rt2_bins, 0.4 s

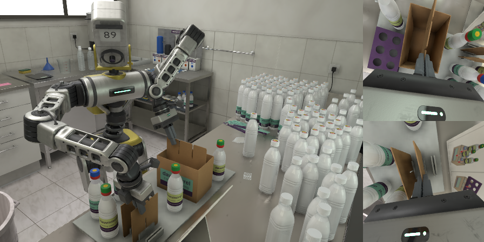R 549 -171 120, -7 25 -97, 96 27 0, 2. L 371 87 202, 44 15 -88, 33 -94 1, 2. Base. Camera 1136 -493 687, -72 58 -38, 62 79 3

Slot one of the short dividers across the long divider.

0 128 128 128 128 128 128 254 128 128 81 128 128 128 254 128 128 128
